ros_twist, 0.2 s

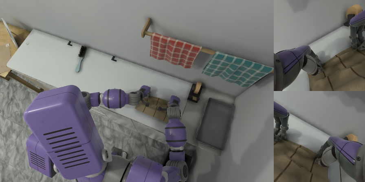R 512 -174 812, 1 14 -99, 100 -1 1, 3, tips 15 36 124, 21 53 126, 4 55 124, -13 54 122. L 512 -15 813, 1 -14 -99, -100 1 -1, 2, tips 15 -36 125, 21 -52 126, 4 -54 125, -13 -54 122. Base. Camera 144 -190 1965, 30 21 -93, 39 -92 -8

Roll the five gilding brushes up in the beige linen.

right_twist: {linear: {x: -0.005, y: 0.001, z: 0.000}, angular: {x: 0.00, y: 0.00, z: 0.00}}
right_gripper: {position: 0.000}
right_thumb: {thumb_x: 0.001, thumb_y: 0.017, thumb_z: 0.000}
right_index: {index_x: 0.000, index_y: -0.015, index_z: -0.002}
right_middle: {middle_x: 0.000, middle_y: -0.014, middle_z: 0.000}
right_ring: {ring_x: 0.000, ring_y: -0.016, ring_z: 0.000}
left_twist: {linear: {x: -0.007, y: -0.001, z: 0.000}, angular: {x: 0.00, y: 0.00, z: 0.00}}
left_gripper: {position: 0.000}
left_thumb: {thumb_x: 0.000, thumb_y: -0.016, thumb_z: 0.001}
left_index: {index_x: 0.001, index_y: 0.015, index_z: -0.005}
left_middle: {middle_x: 0.000, middle_y: 0.017, middle_z: 0.000}
left_ring: {ring_x: 0.000, ring_y: 0.016, ring_z: 0.000}
cmd_vel: {linear: {x: 0.000, y: 0.000}, angular: {z: 0.00}}
